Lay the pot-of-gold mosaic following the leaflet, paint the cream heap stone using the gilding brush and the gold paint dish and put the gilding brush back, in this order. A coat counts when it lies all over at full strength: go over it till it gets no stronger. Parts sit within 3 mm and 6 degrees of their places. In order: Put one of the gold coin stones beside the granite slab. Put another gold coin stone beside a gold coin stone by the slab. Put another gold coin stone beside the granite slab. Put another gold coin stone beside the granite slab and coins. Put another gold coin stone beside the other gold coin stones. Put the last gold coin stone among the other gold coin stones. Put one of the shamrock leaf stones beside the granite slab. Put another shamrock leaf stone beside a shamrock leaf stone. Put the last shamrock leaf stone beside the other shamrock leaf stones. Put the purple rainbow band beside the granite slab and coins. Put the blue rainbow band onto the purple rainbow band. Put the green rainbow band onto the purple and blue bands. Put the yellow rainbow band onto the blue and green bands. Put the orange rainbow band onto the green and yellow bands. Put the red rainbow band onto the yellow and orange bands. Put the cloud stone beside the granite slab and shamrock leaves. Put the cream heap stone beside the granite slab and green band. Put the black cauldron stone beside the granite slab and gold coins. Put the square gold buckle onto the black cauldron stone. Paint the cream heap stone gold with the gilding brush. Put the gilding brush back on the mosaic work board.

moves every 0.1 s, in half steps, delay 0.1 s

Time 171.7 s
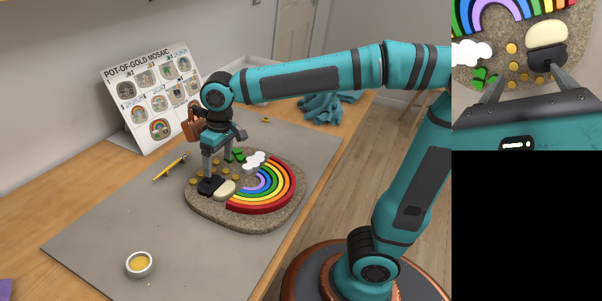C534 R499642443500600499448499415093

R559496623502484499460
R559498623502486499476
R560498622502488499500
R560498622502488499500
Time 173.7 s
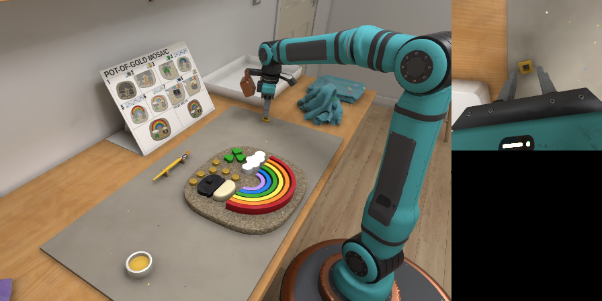C534 R543649537500600499481499402042

hold
hold
R500514500
R502528498
R502540498
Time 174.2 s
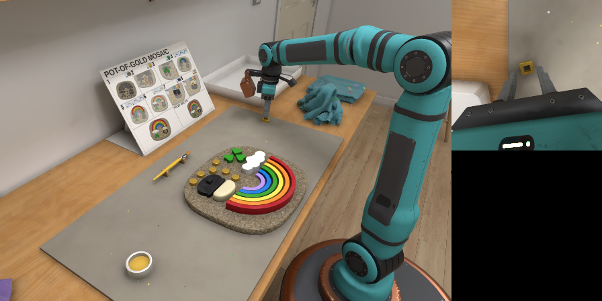C534 R543650538500600499481499402042

R502538498
hold
R500510500
hold
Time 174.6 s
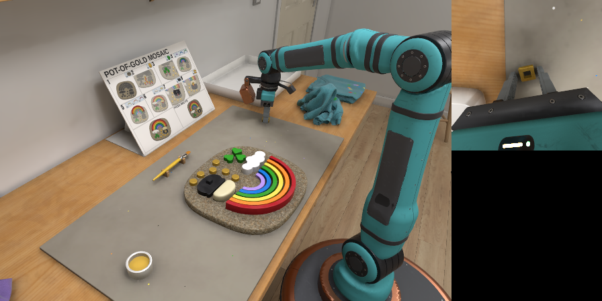C534 R543656538500600499481499402042

R502498498500502500460
R502498498500502500460
R502498498500500500466
hold
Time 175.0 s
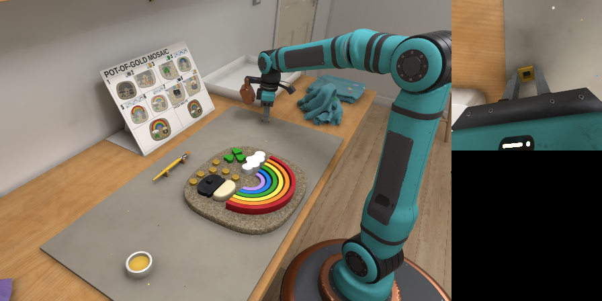C534 R544657538500600499480499402029

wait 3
R500498498
R499498496
hold
hold
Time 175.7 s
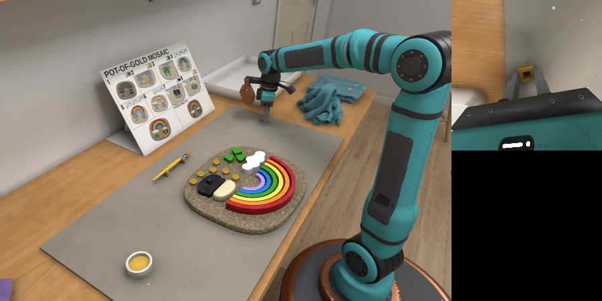C534 R543657538500600499481499402029

hold
R500472498
R498446492
R486420468
R471412438502502500500
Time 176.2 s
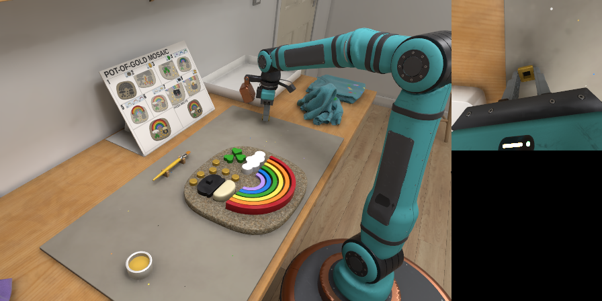C534 R543653537500600499481499402029

R457428407500508500500
R449450388500514500500
R446476379498516500500
R442490376500514500500
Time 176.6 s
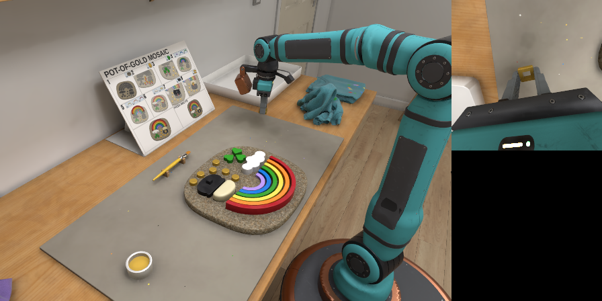C534 R537641524500600500477500403029

R442498375498514501500
R441498375499514502500
R443500375499514502500
R443498374499512503500
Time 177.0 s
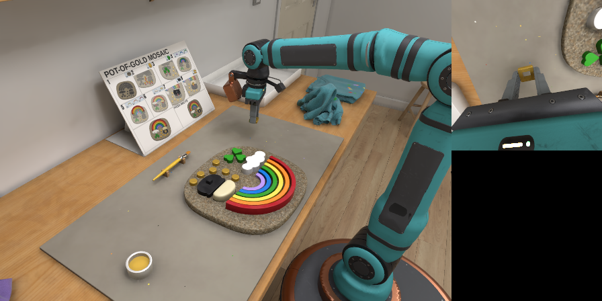C534 R527640503501600500469500405029

R442500374498512501500
R442498374498512501500
R442498375498512501500
R441498375498512501500
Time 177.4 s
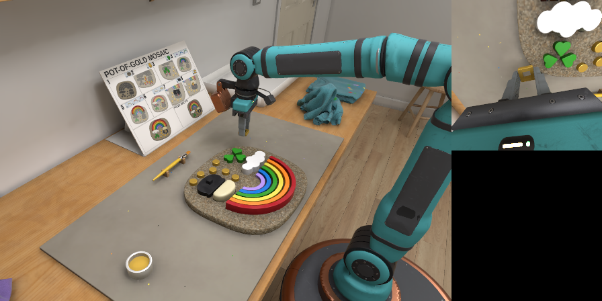C534 R517640482500600500462501408029

R443500374498514501500
R443500375498514501500
R442500375498514501500
R442500374498514501500
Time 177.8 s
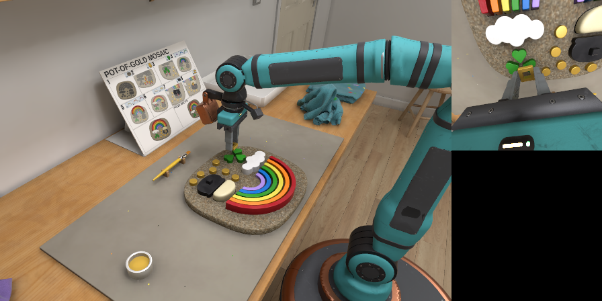C534 R507640460501600501455501411029

R443504376498514501500
R444508380498514501500
R453516400498510501500
R465520425
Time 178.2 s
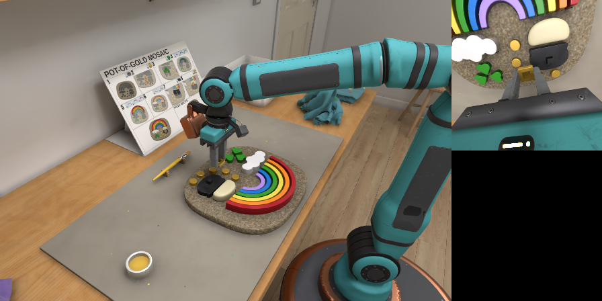C534 R497640439500600501447501415029

R483518459
R492508481
hold
R502498499498500501500
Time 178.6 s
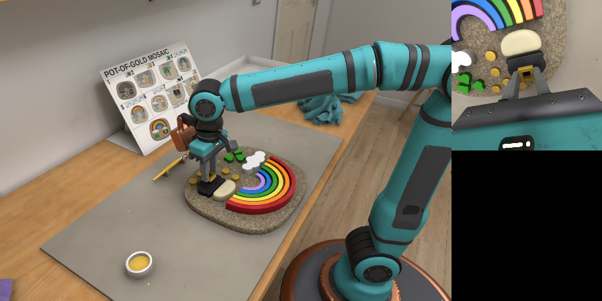C534 R492643430500600500445500416029

hold
hold
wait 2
R504496502
hold
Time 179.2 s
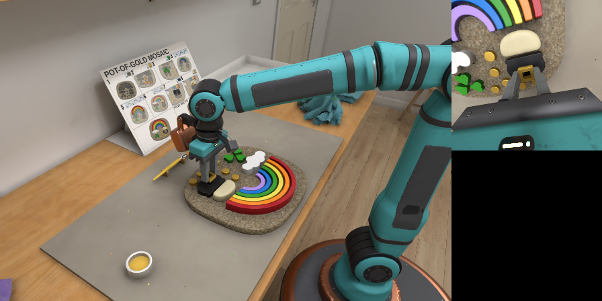C534 R492643429500600500445500416029

hold
hold
hold
R503502501500502500500
R503506501
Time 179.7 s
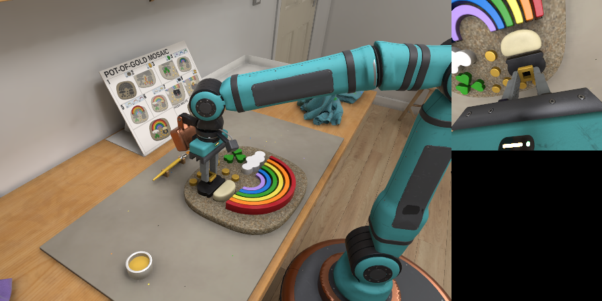C534 R492643430500600500445500416029

R503512501
R502516499
R502518499
R502518499
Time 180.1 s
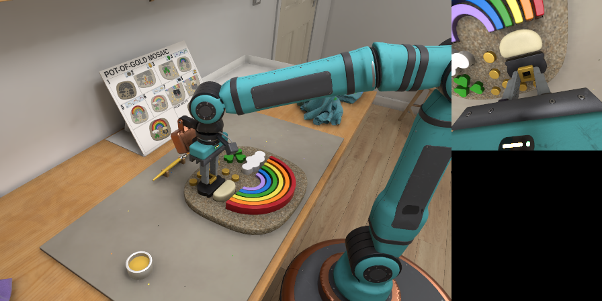C534 R492646430500600499445500417029

hold
R504504499
hold
hold
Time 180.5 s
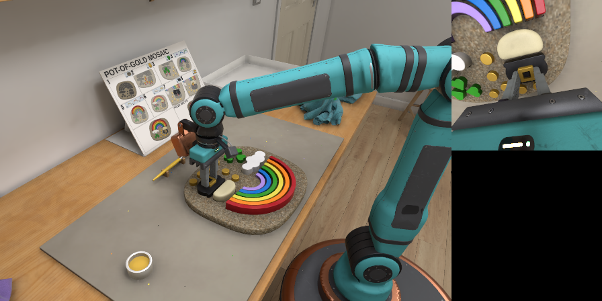C534 R492648430500600500445500417029

hold
R503498501500500500510
R503498501500500500507
hold
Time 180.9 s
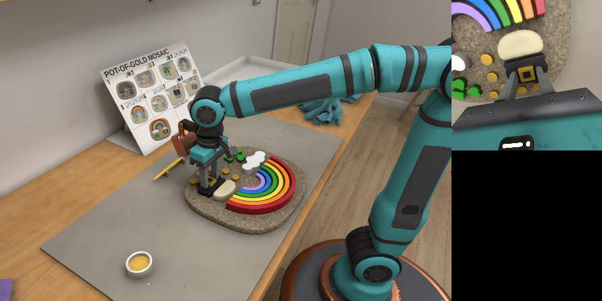C534 R492648430500600499445500417039

hold
R502498499
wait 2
R503476501
R498458504501502502500
R473454518504516507500
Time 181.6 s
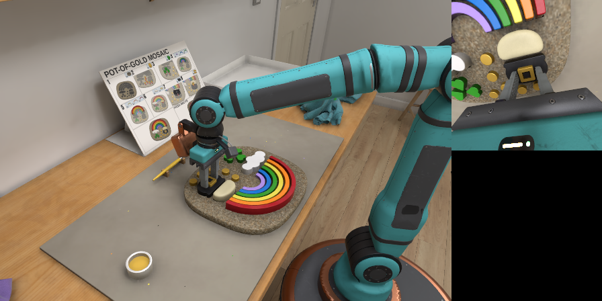C534 R492648430500600499445500417036

R449468532511532512500
R440484537516550516500
R452490533520562520488
R463492528523568519500
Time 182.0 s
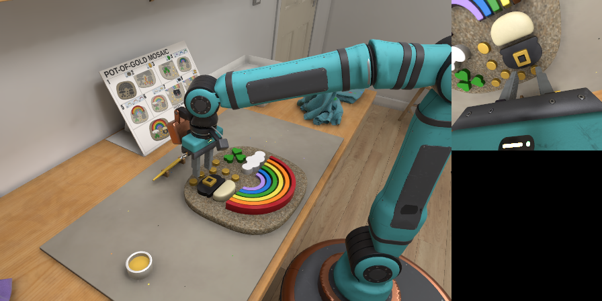C534 R486642434495600505433500426036

R467494527526568518500
R463494530528568516500
R460496533531568514500
R460494535531568510500
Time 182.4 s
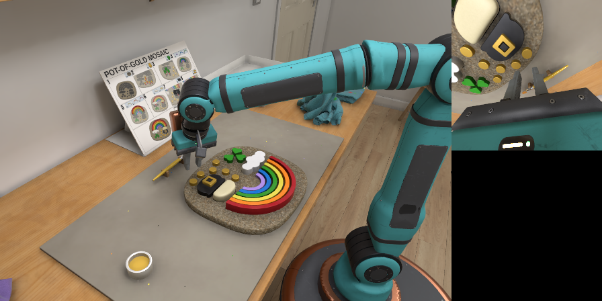C534 R479641439490597522409500459024

R462496534532568506500
R468496534533568501500
R472496531532568498500
R478498526532568494500
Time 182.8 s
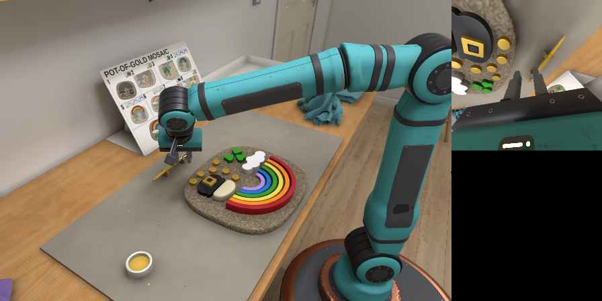C534 R472640445499591542400500499024

R482498524532568493500
R478502523529562490500
R472508525524554491500
R467524524516536491500
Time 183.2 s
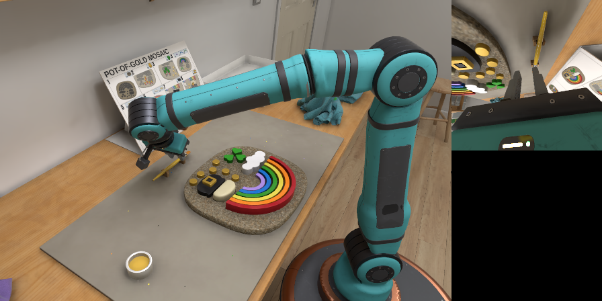C534 R468640449522581554407500538024

R469534523
R481528516
hold
hold
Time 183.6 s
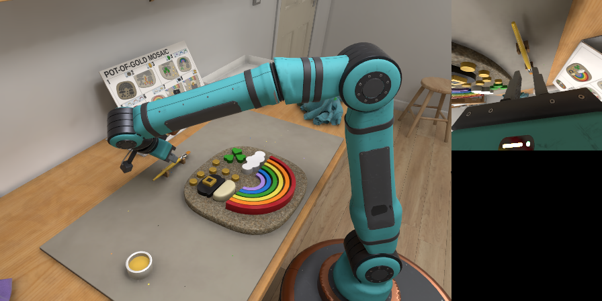C534 R462645453534576555415500552024

R502498499
R502498499
R502502499
R503516501
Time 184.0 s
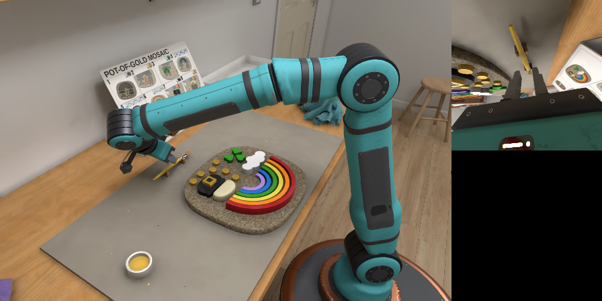C534 R462646453534576555415500552024

R503534501
R501546502
R501544502
R503530501
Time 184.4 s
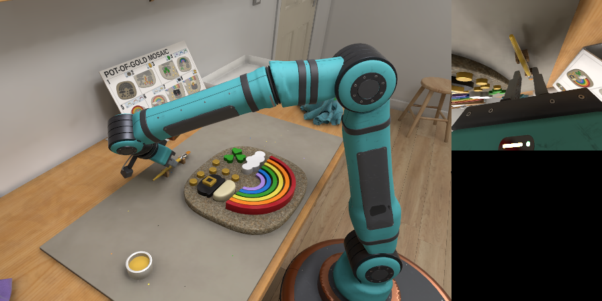C534 R462651454533576555415500552024

hold
hold
hold
R503496501498500501491
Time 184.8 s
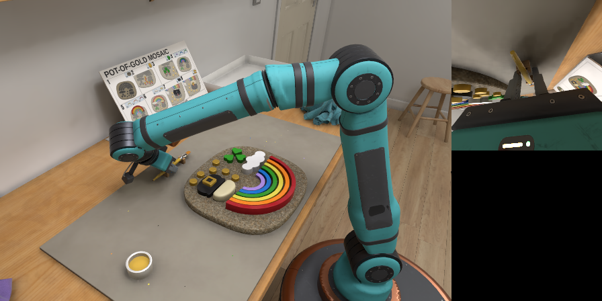C534 R462655454533576555415500552024

hold
R503496501500500500493
hold
R502498499500500500496
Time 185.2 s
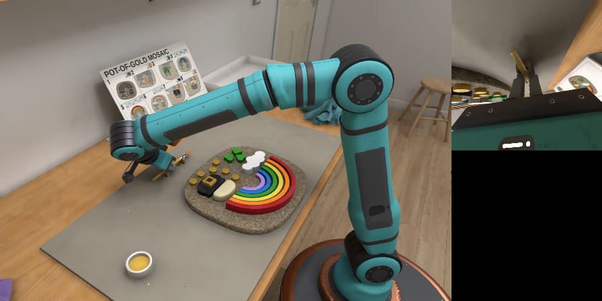C534 R462655454533577555415500552011

hold
R502498499500500500496
hold
hold
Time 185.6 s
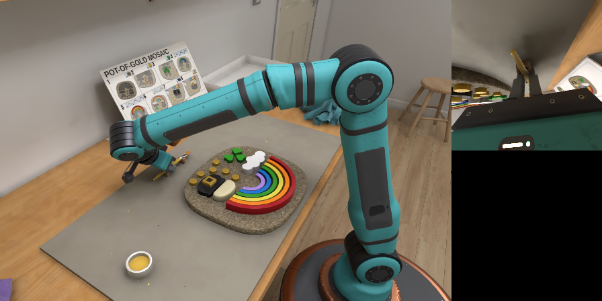C534 R462655454533577555415500552010

hold
E500498
E500481
E500453
E500424
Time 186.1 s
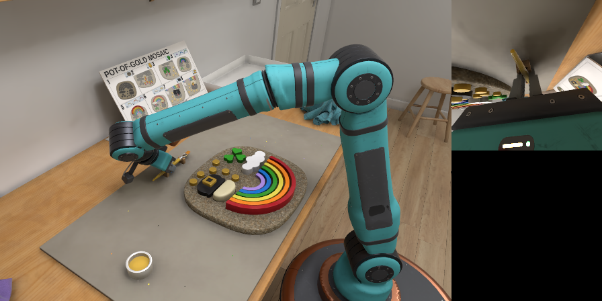C534 R462655454534576555415500552010

E500409
E500418
hold
hold
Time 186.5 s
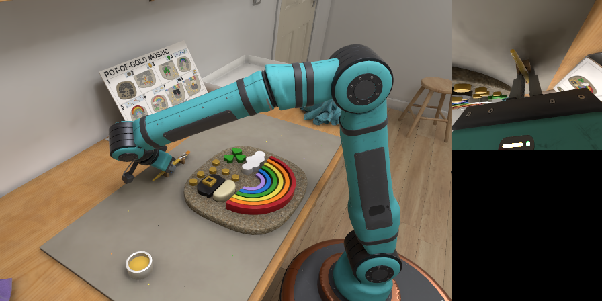C534 R462655454534576555415500552010

hold
hold
hold
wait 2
R503474501
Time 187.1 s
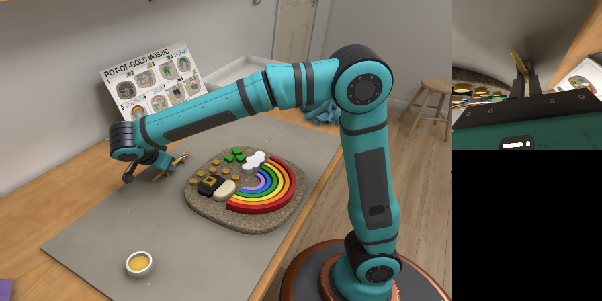C534 R462655454534576555415500552010

R503446498
R504408491
R508386479
R511384456498498501500
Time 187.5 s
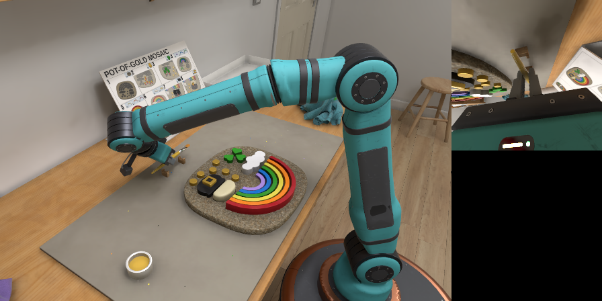C534 R462646453533577555414500552010

R512398439498492501500
R508432437491472505500
R504460447485450506500
R500480454480434509500
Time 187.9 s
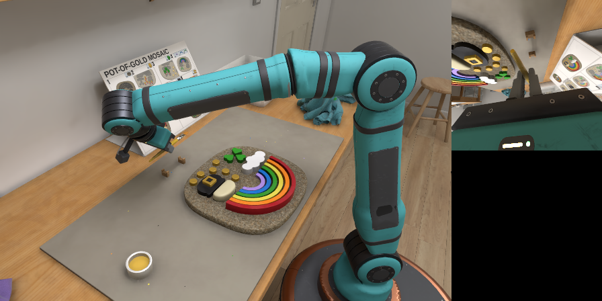C534 R463630443528578556410500544010

R500488450477428508500
R501492439477426505500
R503496426474426503500
R506498415474426500500
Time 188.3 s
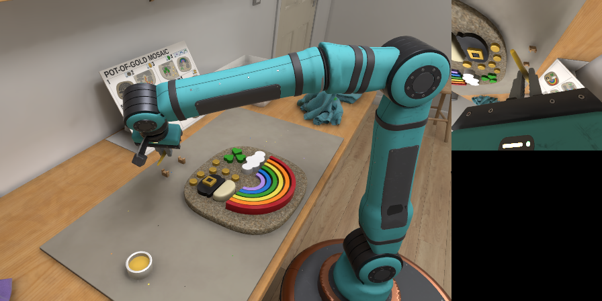C534 R463628434502586551400501503010

R508500408474428497500
R511500403476428495500
R513500402477428492500
R516500402476426489500
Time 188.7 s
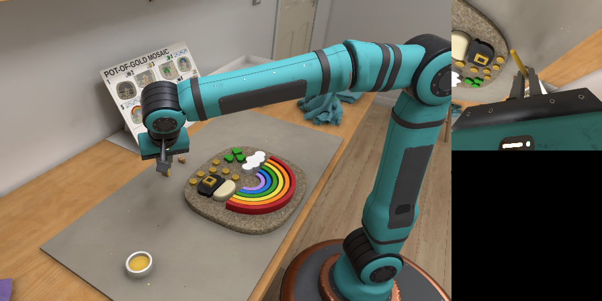C534 R464628419486592536408501461010

R517500401477426487500
R517502402479426484500
R519500403482428483500
R519500404484428482500
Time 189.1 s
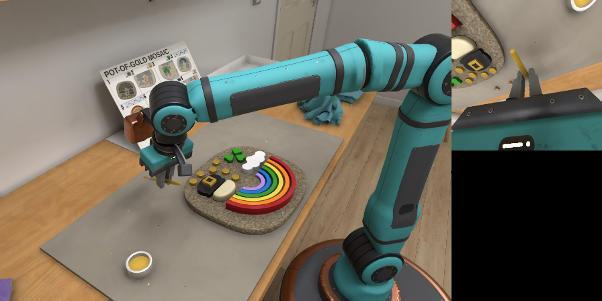C534 R466628402482597517433501426010

R521500408485428479500
R519500416488428477500
R520500428490428476500
R518500440493428477500
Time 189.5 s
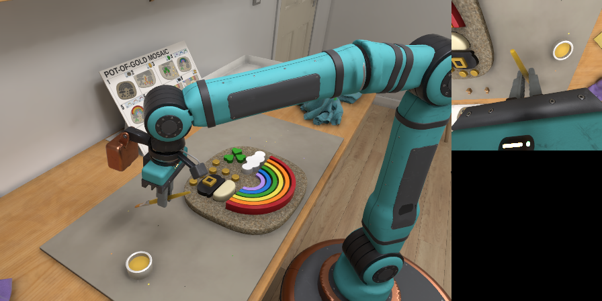C534 R469629386490599504470501405010

R518502448496428476500
R516502445499438478500
R516506437499450482500
R516514435501470488500
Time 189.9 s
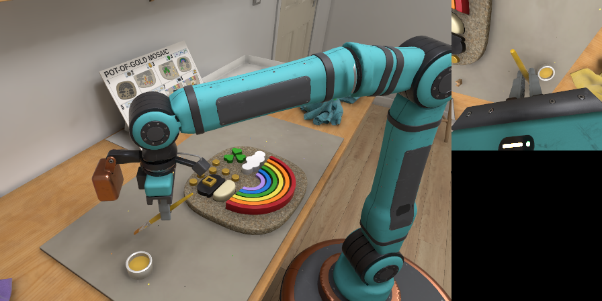C534 R472629377503600501511500401010

R514518443
R511514463
R506506481
hold
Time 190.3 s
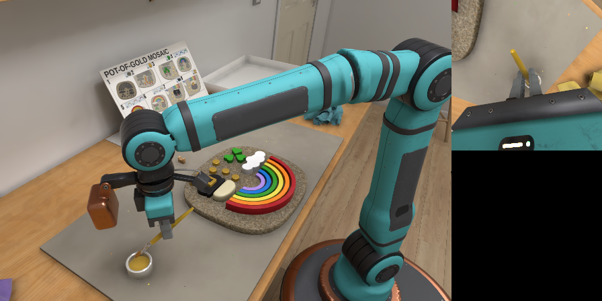C534 R474632368507600502520500402010

hold
R502498500
R502500500
R500514500500498502500
R496528501
R496538501
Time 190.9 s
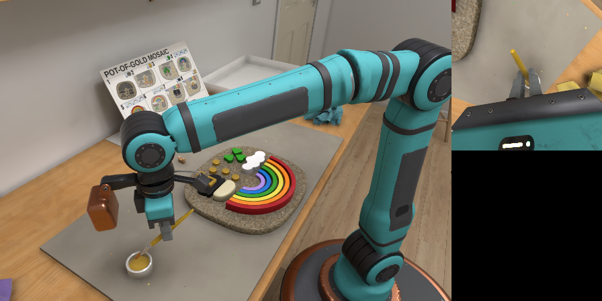C534 R474633367507600501520500402010

R498538500500500500500
R502526498
hold
R504500501
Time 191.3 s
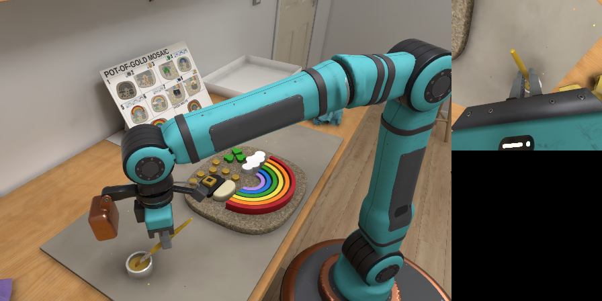C534 R473640367507600501521500402010

hold
hold
hold
hold
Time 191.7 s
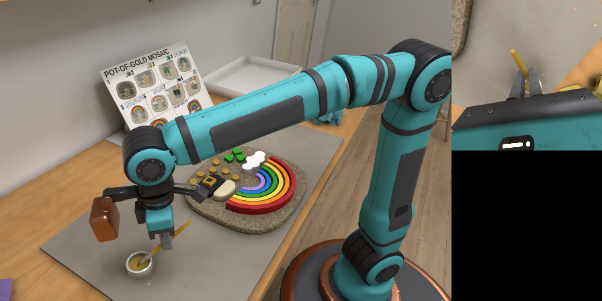C534 R473640368507600501521500402010

R502474498
R505452505
R520434531
R538438561500496502500
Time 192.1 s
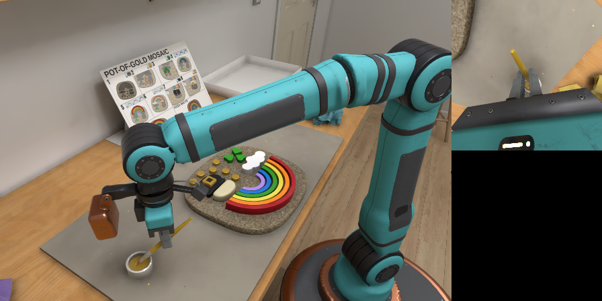C534 R473637367507600501521500402010

R553454587498480508500
R557472596495460513500
R560486601494450515500
R561494605496454513500
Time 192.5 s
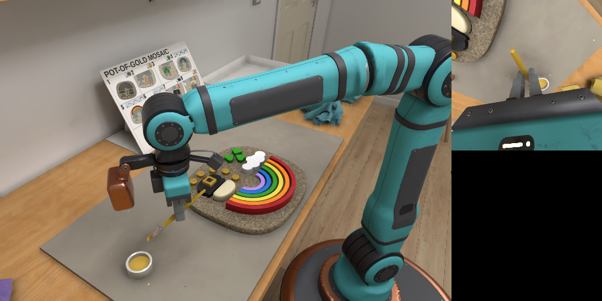C534 R480628380503600500530499405010

R564498608495460513500
R565498608495462511500
R565498608494462510500
R566498607493462510500
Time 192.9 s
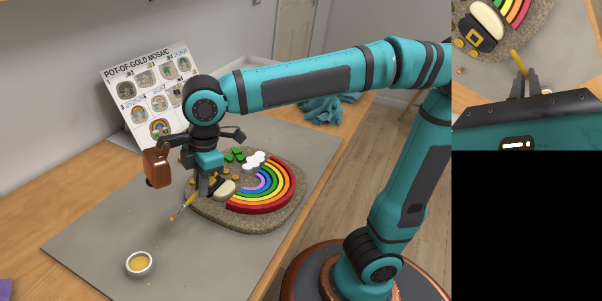C534 R490628398495600496554499416010

R565498607492458511500
R565500606491456511500
R564506601490458510500
R560514594493464507500
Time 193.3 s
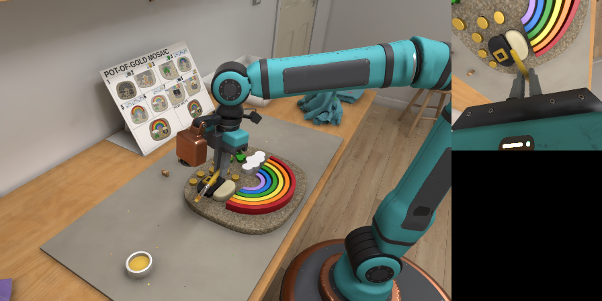C534 R501628417491599489574499432010

R548522575495478504500
R533528553
R518522527
R508512512
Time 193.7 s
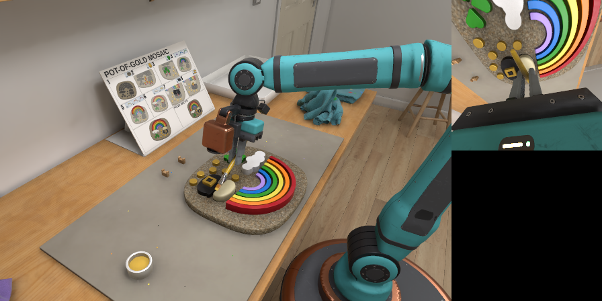C534 R510632431489598483584499445010

hold
hold
R502498499
hold
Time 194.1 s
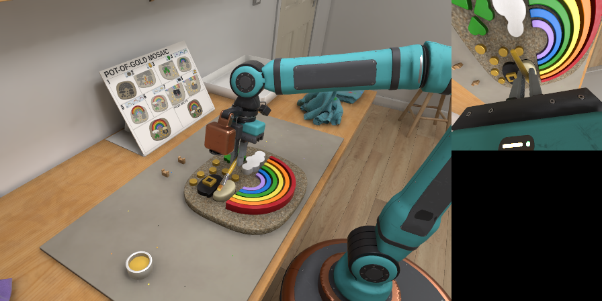C534 R511633433490598483583499445010

R502504499
R502510499
R502516499
R503516501
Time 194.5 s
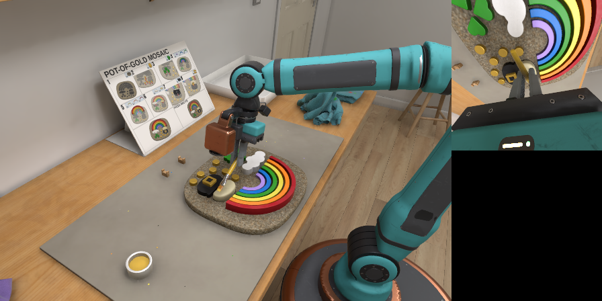C534 R511634433490598483583499445010

R503512501
hold
R500502500
R497502502
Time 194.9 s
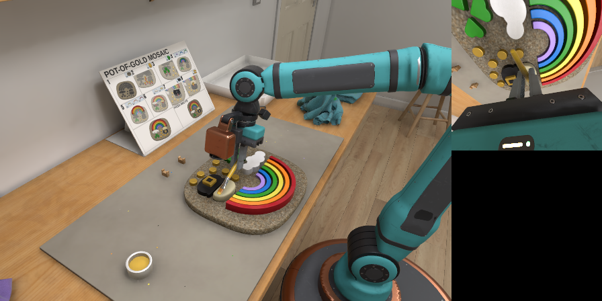C534 R511637433490598483583499445010

R496504505
R496504505
R498502504
R496500505503500501500
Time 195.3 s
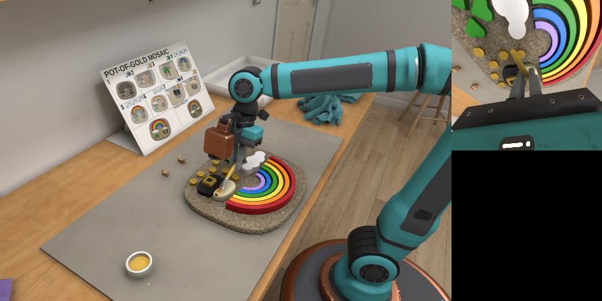C534 R510638433490598483583499445010

R496500505
R496500505
R497500502502500499500
R496500505
